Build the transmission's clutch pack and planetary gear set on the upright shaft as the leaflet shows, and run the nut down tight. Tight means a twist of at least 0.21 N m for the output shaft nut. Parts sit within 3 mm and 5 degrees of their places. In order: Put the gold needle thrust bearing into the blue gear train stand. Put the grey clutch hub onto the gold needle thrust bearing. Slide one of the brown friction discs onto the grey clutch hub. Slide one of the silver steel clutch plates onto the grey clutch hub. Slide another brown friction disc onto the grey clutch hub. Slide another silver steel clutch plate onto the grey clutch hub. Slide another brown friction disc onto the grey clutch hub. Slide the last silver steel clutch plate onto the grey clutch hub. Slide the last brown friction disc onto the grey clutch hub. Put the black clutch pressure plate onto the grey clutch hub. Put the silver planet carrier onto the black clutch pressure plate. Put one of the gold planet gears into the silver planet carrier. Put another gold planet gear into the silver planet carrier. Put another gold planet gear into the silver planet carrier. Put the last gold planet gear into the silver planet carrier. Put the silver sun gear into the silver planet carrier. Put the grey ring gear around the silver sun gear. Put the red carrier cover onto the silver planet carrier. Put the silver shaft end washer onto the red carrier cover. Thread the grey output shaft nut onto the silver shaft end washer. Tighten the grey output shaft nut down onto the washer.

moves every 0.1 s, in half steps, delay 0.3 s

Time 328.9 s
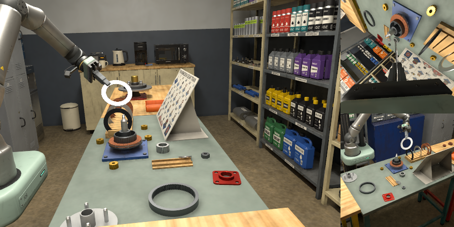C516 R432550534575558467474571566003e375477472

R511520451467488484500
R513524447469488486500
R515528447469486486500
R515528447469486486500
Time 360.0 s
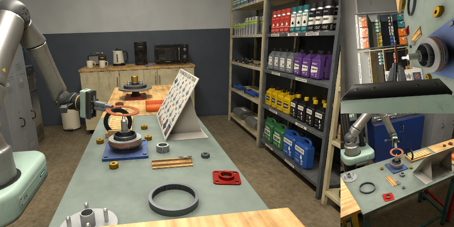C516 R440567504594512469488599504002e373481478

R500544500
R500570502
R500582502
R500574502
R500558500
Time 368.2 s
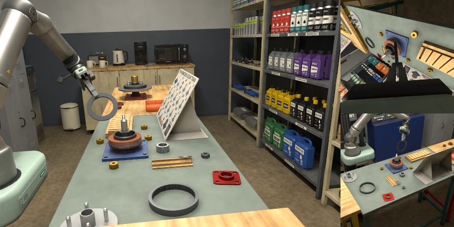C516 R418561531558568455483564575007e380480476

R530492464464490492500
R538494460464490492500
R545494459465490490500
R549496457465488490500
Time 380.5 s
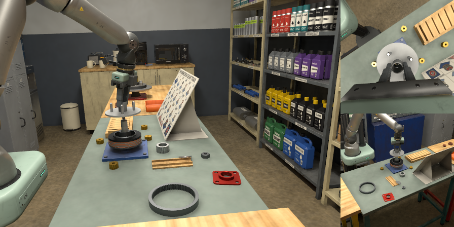C516 R450564501482598507534500594032e401466441

R498536502
R500540502
R500536500
R500544498e509510519
R500552500
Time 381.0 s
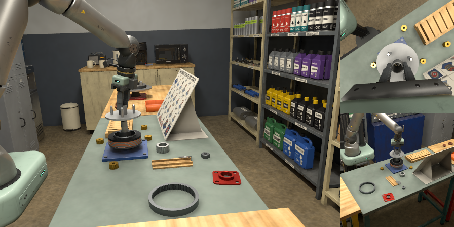C516 R450568501481598507535500594032e403467442

R500544502
R500528502
R498514502
hold
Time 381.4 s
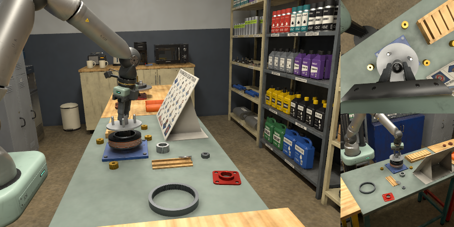C516 R450578500481598507535500594032e406470446

hold
R498502502500500500510
hold
hold
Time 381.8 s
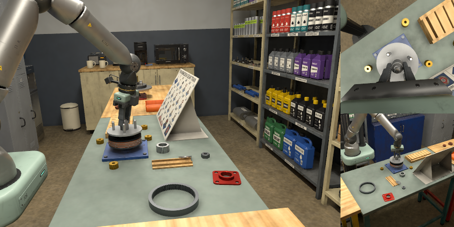C516 R450582500481598507535500594032e407471447

hold
R500488500
R500466500
R500446496
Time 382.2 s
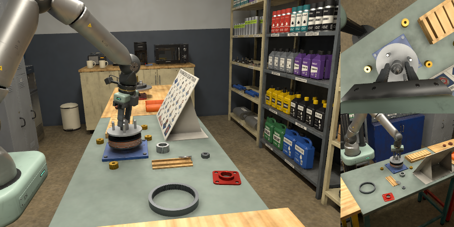C516 R450582501481598507535500594042e407471448

R497432488500502498500
R494442474500506496500
R489470457500510494500
R488502437498514492500
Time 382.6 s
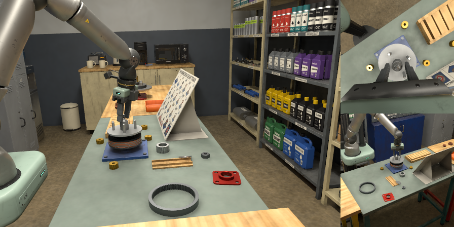C516 R450576500481598507535500594042e404469445

R487524419497520490500
R489536411495522488500
R493540409491522487500
R497546418489522489500
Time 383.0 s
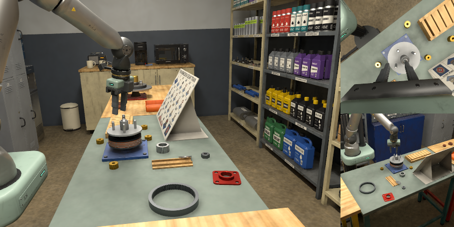C516 R448569491487599508541498591042e396464437

R498558432490518491500
R501574452492512494500
R502586472494508496500
R501582486
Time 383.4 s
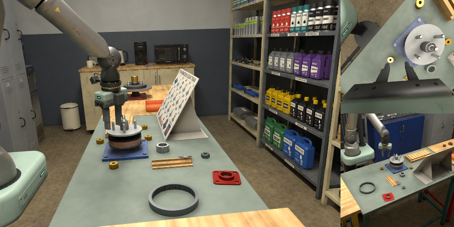C516 R446577472497600504556499583042e391461431

R500562494
R498536498
R498514500
R500502500
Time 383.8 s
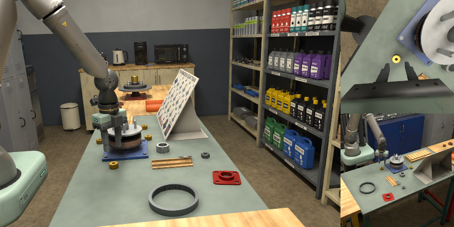C516 R446595465500600500561500579042e399464437

hold
hold
hold
R500514500
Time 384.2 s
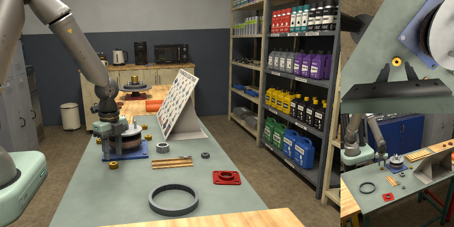C516 R446600464500600500561500579042e402466439

R500528498
R500538498
R498538498500502500500
R500526498
R500512500
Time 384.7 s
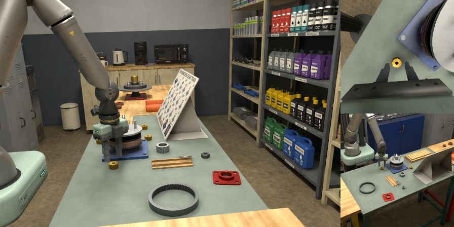C516 R446603464500600500561500579042e404467440

hold
hold
R500500500500500500460
R500500500500500500460
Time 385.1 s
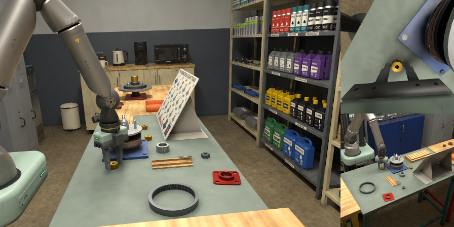C516 R446608464500600500562500578042e408470443

R500500500500500500460
hold
hold
hold
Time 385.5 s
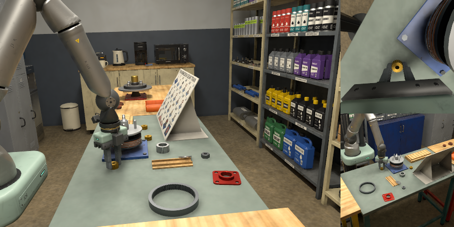C516 R446609464500600500562500578030e408470443

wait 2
R500480500
R500456500
R502428506500502500500
R503412514500504500500
R506408528500508500500
R511414543500512500500
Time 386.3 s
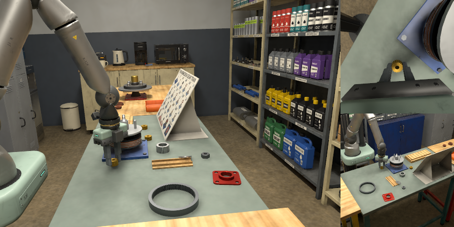C516 R446604464500600500562500578030e405468441

R516428561500518500500
R518442573500522500500
R519456577500524500500
R518468573500522500500
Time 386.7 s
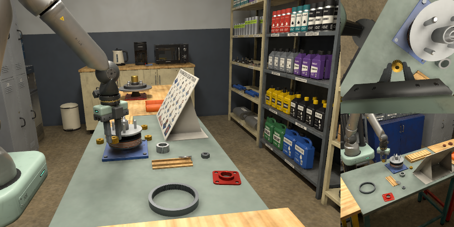C516 R448585470500600500567500575030e393462434

R513488551500514500500
R508504529500508500500
R503506510
hold
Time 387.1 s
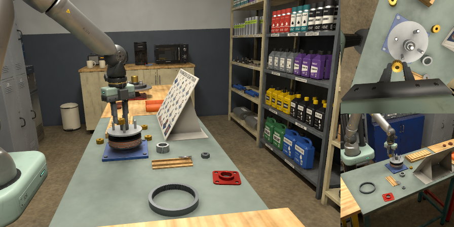C516 R452574486500600500578500562030e394464439

R500500500
hold
hold
hold
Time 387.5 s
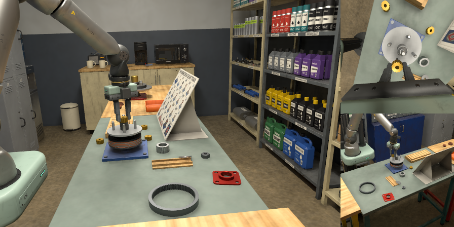C516 R453575490500600500581500559030e395465442

R500510498
R500524496
R500536498
R500542500
R500538500
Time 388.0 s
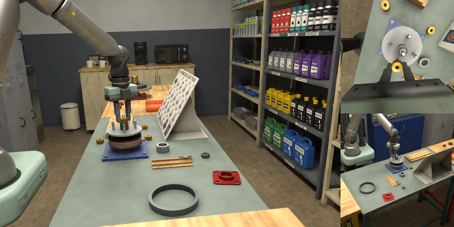C516 R453577490500600500581500559030e396465442

R500526500
R498512498
R500504500
R500502500
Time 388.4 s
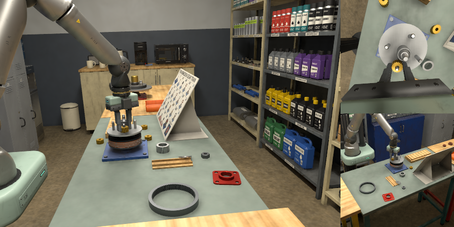C516 R453585490500600500581500559030e399467446

hold
R500502500500500500510
hold
hold
hold
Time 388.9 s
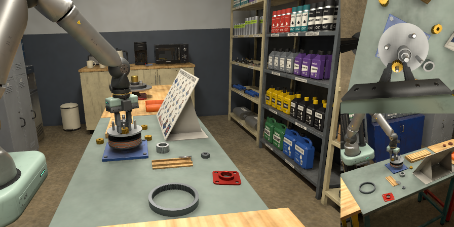C516 R453586490500600500581500559030e400468446

R500496500
R500476500
R500456502
R506450504500502500500
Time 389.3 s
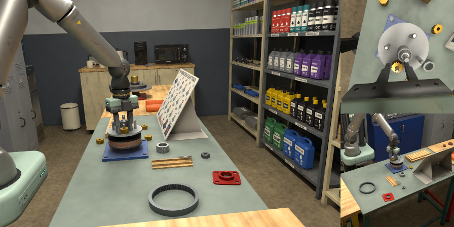C516 R453586490500600500581500559040e400468446

R517456513502506500503
R540470532502512502500
R563486554504520502500
R572502570504526502500
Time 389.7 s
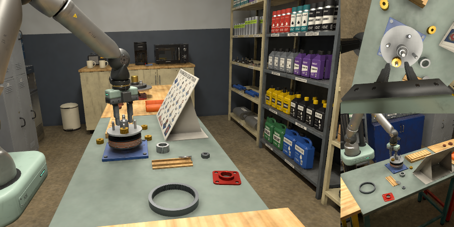C516 R454577490500600500581500558040e397466443

R565508578504530502500
R549516589502532500500
R530526596498534498500
R508538593496532498500
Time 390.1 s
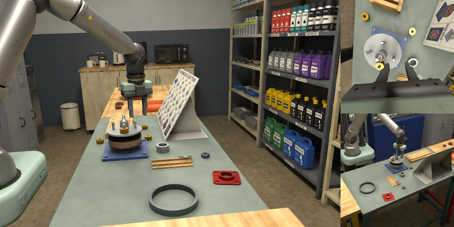C516 R467574503498600503590500544043e404471450

R493552584496528498500
R488572561498522498500
R492586538500514498500
R497576516500506500500
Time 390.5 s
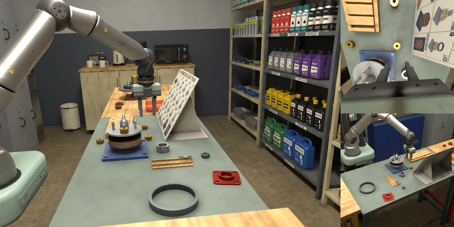C516 R472581523499600501598501521043e411483465

R500554506
R500528500
hold
hold
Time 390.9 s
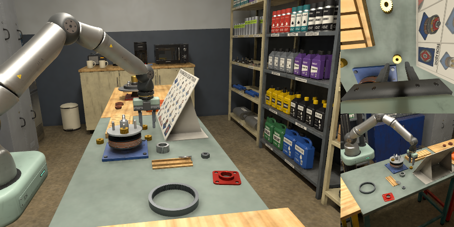C516 R470597530499600500599501512043e413493476

hold
R500514500
R500528502
R500538502
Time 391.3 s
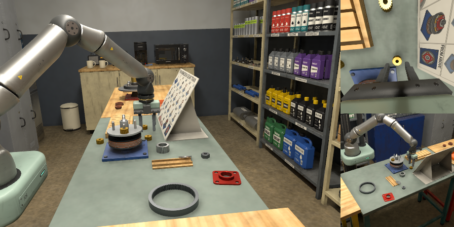C516 R470600530500600500599500512043e414495477

R500538502
R500526500
R500512500
hold
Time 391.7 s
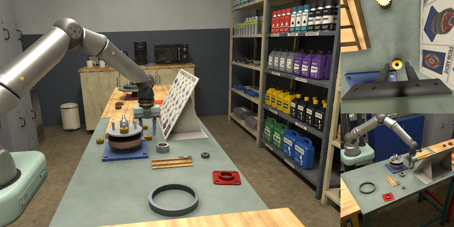C516 R470606530500600500599500512043e415497478

R500502500
R500500500500500498460
R500500500500500498460
R500500500500500500466
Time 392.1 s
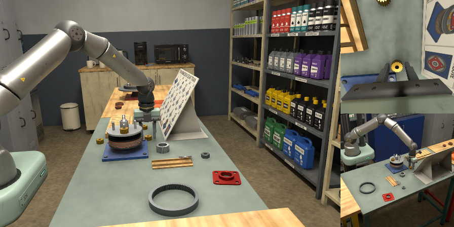C516 R470609530500600500599500512043e416499479

hold
hold
hold
hold
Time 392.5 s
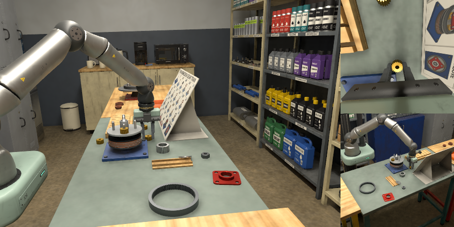C516 R471609530500600500599500512029e416499479

hold
R494478500
R488452499
R472426496
R456412491
R445404487
R445406481
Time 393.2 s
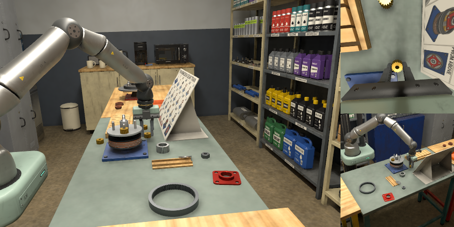C516 R469604530500600500599500512029e414496478

R448414469
R453426455
R466452440500498500500
R478480431500496500500
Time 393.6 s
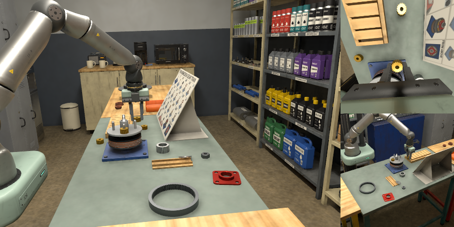C516 R459584527501600500599499512029e403482469

R487502445
R492514467498498502500
R497512486
hold
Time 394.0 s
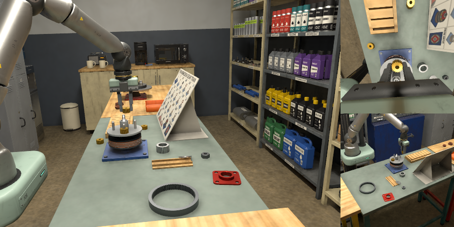C516 R451573515501600501599499514029e395471457

hold
hold
R500500500
hold
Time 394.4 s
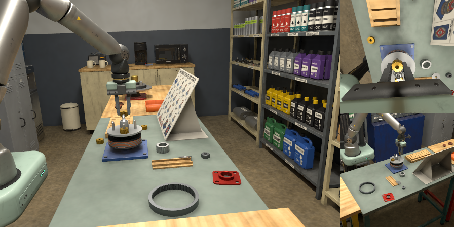C516 R449575510500600500599500515029e395470455

R500506500
R500516498
R500530498
R500542500
R500542500
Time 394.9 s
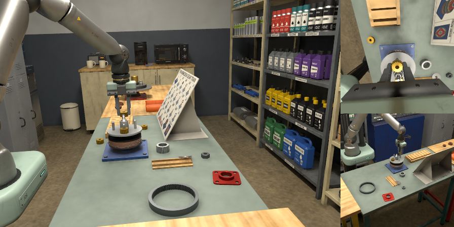C516 R449576510500600500599500515029e395470455

R500532500
R500520500
hold
hold
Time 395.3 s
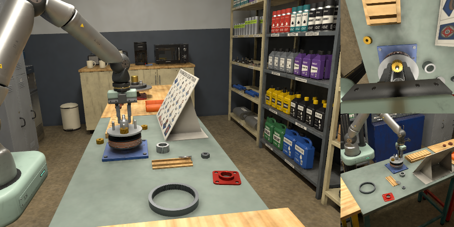C516 R450584510500600500599500515029e397472458

R500502500500500500511
hold
R500498500
R500480500
